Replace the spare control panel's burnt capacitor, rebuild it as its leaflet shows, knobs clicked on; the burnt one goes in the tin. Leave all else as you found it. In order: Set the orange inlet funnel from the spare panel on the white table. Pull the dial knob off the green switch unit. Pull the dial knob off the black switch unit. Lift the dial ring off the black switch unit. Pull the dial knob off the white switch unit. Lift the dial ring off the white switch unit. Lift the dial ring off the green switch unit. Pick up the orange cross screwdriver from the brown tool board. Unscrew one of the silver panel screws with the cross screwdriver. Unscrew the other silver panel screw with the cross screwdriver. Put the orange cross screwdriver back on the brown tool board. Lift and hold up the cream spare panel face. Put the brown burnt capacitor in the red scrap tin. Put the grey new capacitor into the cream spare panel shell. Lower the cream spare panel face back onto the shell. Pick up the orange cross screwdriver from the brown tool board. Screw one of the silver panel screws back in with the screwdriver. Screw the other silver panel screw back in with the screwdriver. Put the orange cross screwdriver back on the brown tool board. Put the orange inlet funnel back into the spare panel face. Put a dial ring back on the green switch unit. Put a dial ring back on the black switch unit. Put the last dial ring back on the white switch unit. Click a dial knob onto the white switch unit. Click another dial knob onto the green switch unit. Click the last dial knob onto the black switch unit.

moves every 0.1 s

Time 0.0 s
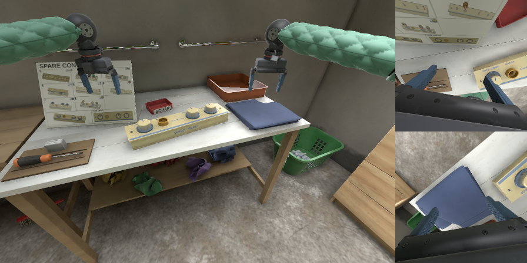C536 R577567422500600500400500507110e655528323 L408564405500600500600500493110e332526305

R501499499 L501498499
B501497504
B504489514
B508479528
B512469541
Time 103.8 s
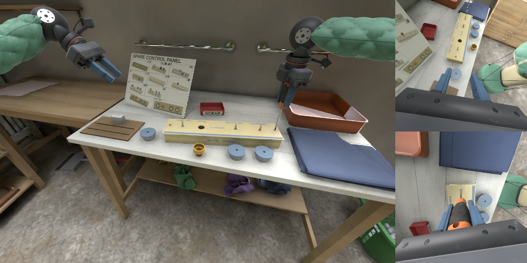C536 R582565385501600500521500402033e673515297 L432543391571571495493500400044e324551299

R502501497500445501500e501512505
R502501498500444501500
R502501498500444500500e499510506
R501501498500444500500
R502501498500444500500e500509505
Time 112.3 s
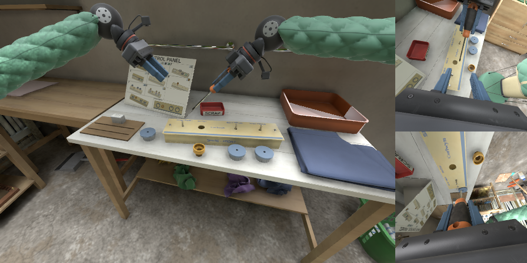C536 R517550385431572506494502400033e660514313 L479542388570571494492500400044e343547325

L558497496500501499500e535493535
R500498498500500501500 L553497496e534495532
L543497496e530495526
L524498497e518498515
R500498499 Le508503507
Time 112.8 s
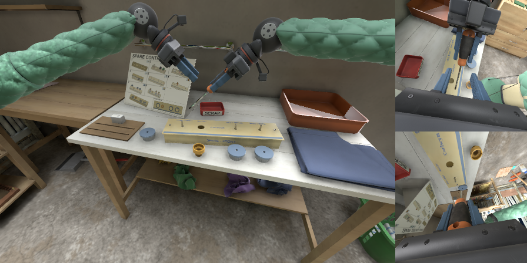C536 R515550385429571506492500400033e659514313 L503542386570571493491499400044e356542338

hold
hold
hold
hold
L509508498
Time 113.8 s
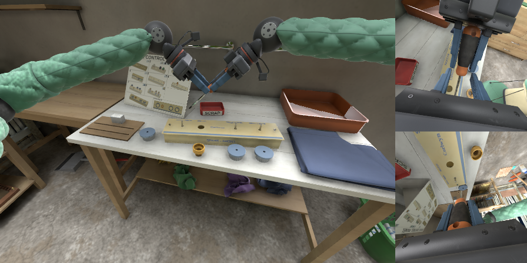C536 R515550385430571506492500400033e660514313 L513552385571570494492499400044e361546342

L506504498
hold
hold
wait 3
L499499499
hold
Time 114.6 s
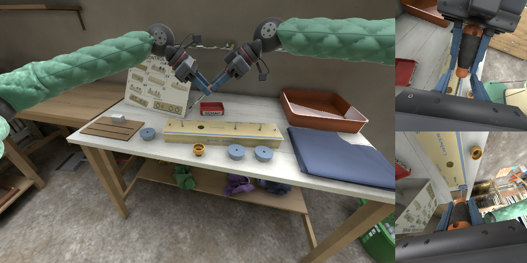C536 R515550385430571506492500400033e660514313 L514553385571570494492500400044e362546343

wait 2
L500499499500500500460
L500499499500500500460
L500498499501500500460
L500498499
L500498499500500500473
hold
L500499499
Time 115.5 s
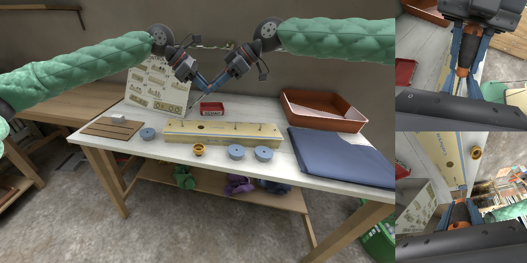C536 R515550385430571506492500400033e660514313 L514553385571570494492500400026e362546343

hold
hold
hold
hold
hold
R500499499500500500517
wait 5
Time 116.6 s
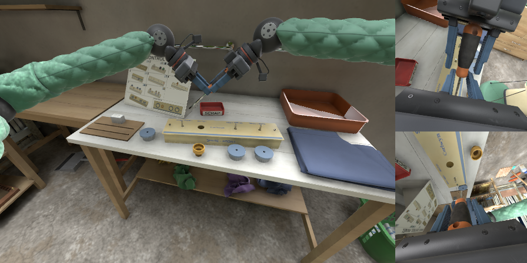C536 R515550385430571506492500400050e660514313 L514553385571570494492500400026e362546343

R507491498
R519479497
R532468496e514501484
R540463496e517501480
R535472497505495496500e510500487 L498500499
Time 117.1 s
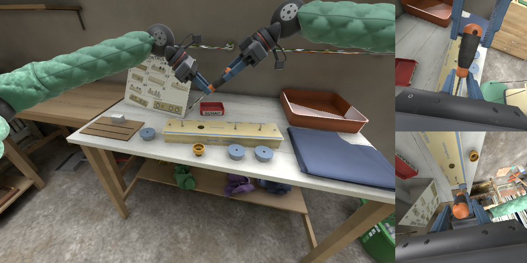C536 R528538384430571506492500400050e666514305 L514553385571570494492500400026e362546343

R521492499512486489500e498499502 L493504500
R508510501517478484500e488498514 L489505501499499500500
R501520503518474482500e484497519 L489503501498498500500
R501523503517472482500e482498521 L486502501495494502500
R502524502515471481500e481498522 L480502502490489506500
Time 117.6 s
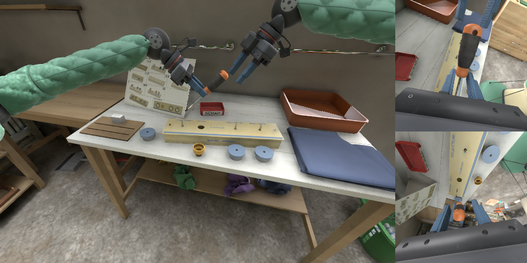C536 R534543385448586504534524409050e663512308 L509556386570571495497496400026e358547340

R503523501514470481500e480499522 L471503503485483508500
R502523502512469482500e479499522 L462504505481477510500
R501523502510468482500e478500523 L457505507480474511500
R500522502508467482500e476499524 L454505508479472512500
R499521502506468483500e475500524 L454506507480472512500
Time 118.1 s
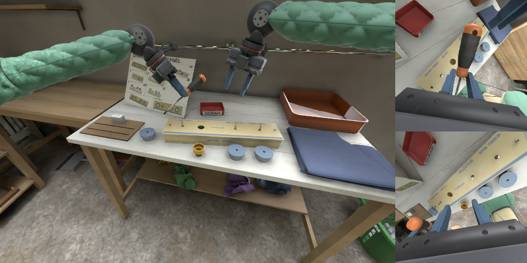C536 R535556387478598501585520451050e653510318 L489559390559581496540467415026e349540331

R498520502504468483500e473500524 L455505506482471512500
R496519502502473486500e475501522 L456505506484470512500
R492519502501482490500e478504520 L456505507485470512500
R487521502500490495500e479507520 L456504507485469511500
R480524502500495498500e479511521 L455504507486468511500
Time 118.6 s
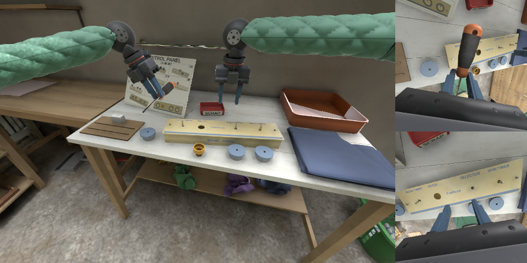C536 R531568389500600500600500491050e642510327 L464563394542591497584460464026e341534321

R475524502e477510521 L455505507488468511500
R472523502 L456505507489468511500
R471522502 L455504507490467511500
R471522501 L456504507492467511500
R471522501e472511521 L455505506493465511500e495495490
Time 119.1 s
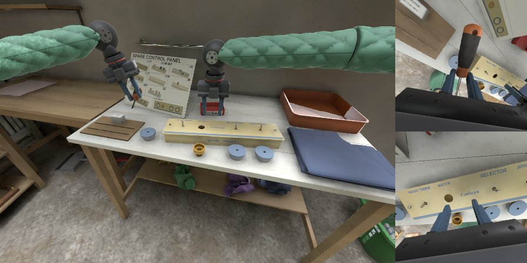C536 R516581390500600500600500492050e630514337 L440567398525597499593477528026e335532312

R473519501e473509518 L456504506494466511500
R480513500 L456503507495466511500
R491506499 L455504507497465511500
R499500499 L459504506498465510500
L466503505499465510500e499498498
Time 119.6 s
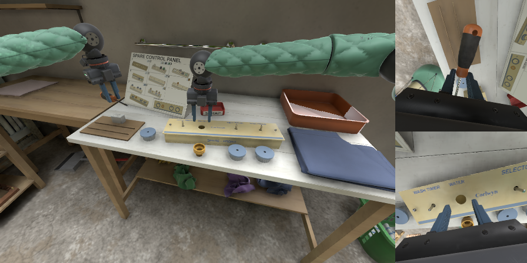C536 R508588391500600500600500492050e624516342 L416570402506600500559496581026e331530305

R501498499 L472507504500469509500e500499500
L474513504501476508500e499502499
L476526504502484505500e497509498
L482540503501493502500e496516499
L489546501e497517501
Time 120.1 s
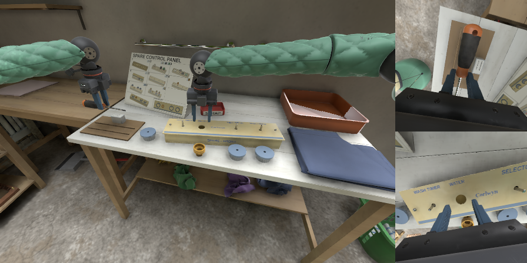C536 R508587391500600500600500492050e623516342 L402582405495600501524500597026e329533302

L495541500e500514504
L500527499e502510506
Le502505505
hold
L501497499
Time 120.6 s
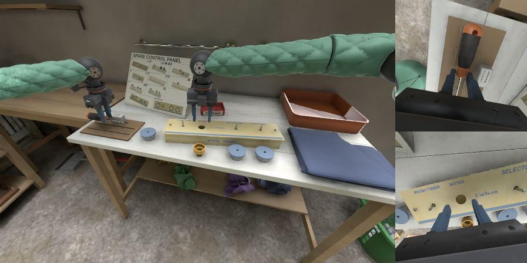C536 R508588391500600500600500492050e624516342 L400595404495600501524500597026e328537302

hold
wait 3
L502497499
hold
hold
hold
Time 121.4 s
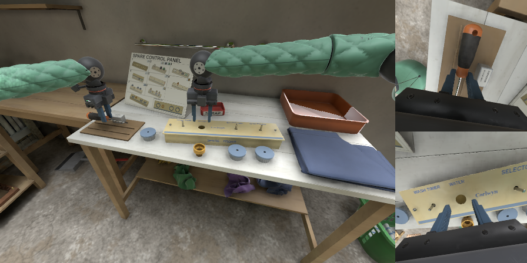C536 R508588391500600500600500492050e624516342 L401595405495600501524500597026e328537302

R501499499500500500460 L501507498
R501499499500500500460 L501516498
R500499499500500500460 L500518499
R500499499500500500478 L500514499
R501505499 L501510499
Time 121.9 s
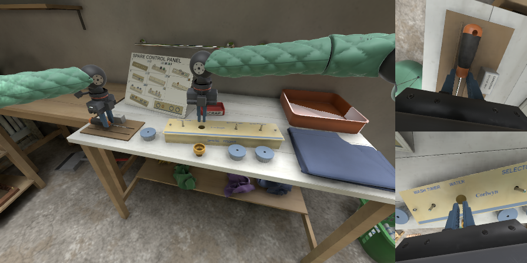C536 R508588391500600500600500492009e623516342 L401603404495600501524500597026e328540302

R502511500500501500500 L501507499
R502515500 L501503499
R501515500
R500515499e494510506
R500513499e495508505
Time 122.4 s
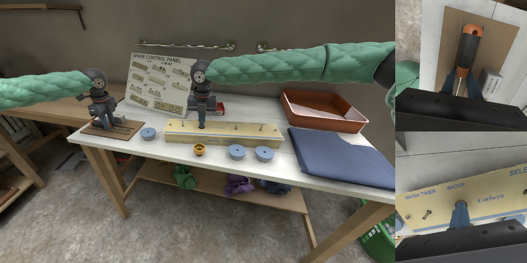C536 R508596391500600500600500491000e623520343 L401605404495600501524500597026e328541302

R501508499
hold
hold
hold
R500498498500500500530
hold
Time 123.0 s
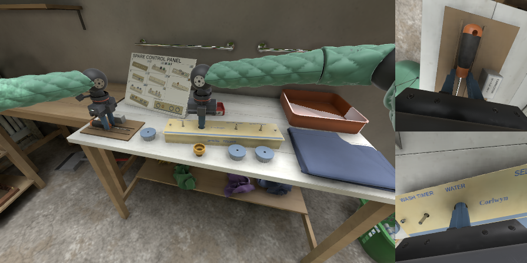C536 R508598391500600500600500491000e623521343 L401605404495600501524500597026e328541302

hold
hold
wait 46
R501497499
R501493499
R501490499
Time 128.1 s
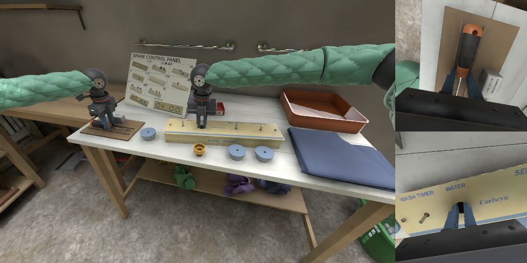C536 R508597391500600500600500491013e623521343 L401605404495600501524500597026e328541302

R501489499
R501491499
hold
R501497499
hold
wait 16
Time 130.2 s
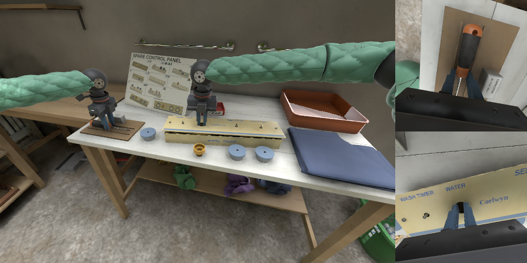C536 R508595391500600500600500491013e624520343 L401605404495600501524500597026e328541302

hold
hold
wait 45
R501487499 L501498499501500500524
R502477499e497492499
R506475495e500491497
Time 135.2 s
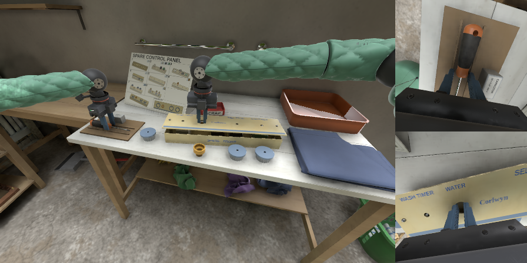C536 R508590391500600500600500491013e624518342 L401605404495600502524499597043e328541302

R511480489e507493494 L501495499
R522488480e518497489 L501480499e504492506
R531495473e527501484 L502462499e504487506
R536498469e531503482 L509447498e508484508
R536498468e531503480 L515445497500502501500e510483511
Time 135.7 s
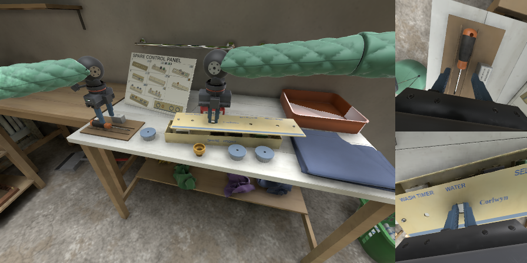C536 R520585380500600500600500491013e637515333 L402591404495600502524499597050e328536302

R536498468e532503478 L522458497499510501500
R536499468e531504477 L527477496498520500500
R536499468 L536489495498530500500
R536499467 L544495493498536500500
R536499467 L552498492498538500500
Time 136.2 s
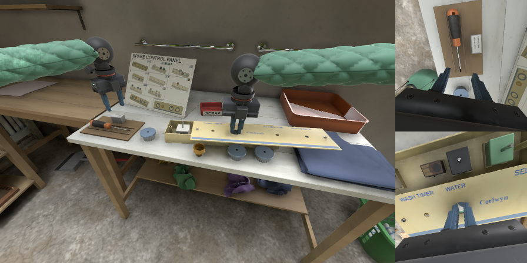C536 R539585363500600500600500491013e656517318 L419579402495600502561502579050e334530310

R536499467e529505470 L555498493498539500500e525493531
R537498467 L557499492498539500500e528492533
R536498468 L556498492498538499500e530493533
R533498470499501498500 L555499492498538499500
R529498473 L556499492498539500500
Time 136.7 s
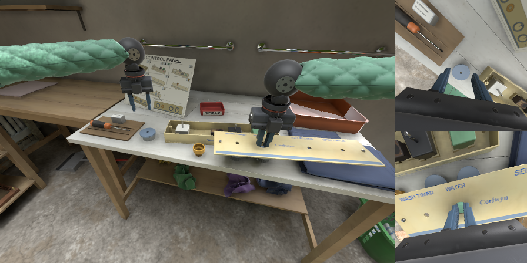C536 R557586347500600500600500491013e673520299 L448579399496600501598503519050e346526325

R518498483500500499500 L557499492499539500500e535499534
L557499493499538499500e537498533
L556498493499538499500e539498532
L555499492499539499500e540500531
R500498499 L554499492499538499500e541503530
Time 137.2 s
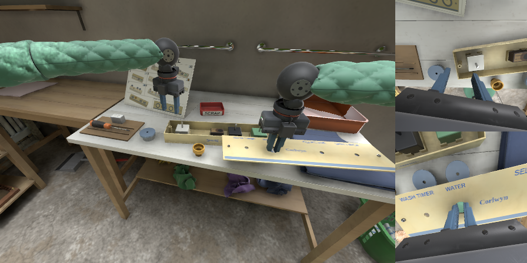C536 R562586343500600500600500491013e677522293 L478579395497600501586503448050e365524341

L555498492499538499500e543503529
L555499492499538499500e545504528
L554499492499538499500e547506527
L555499492500539499500e548508526
L551499493500537499500e546506522
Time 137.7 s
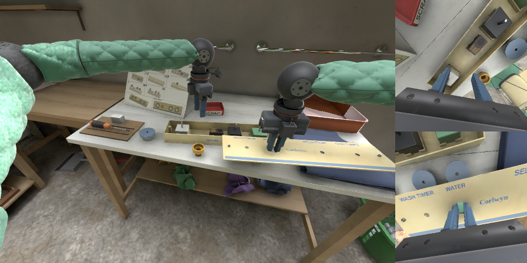C536 R562586343500600500600500491013e676522293 L508579392499600500531501405050e388525355

L543502493500533499500
L531508495500527499500
L519518496500515499500
L511525498
L505519498500501500500
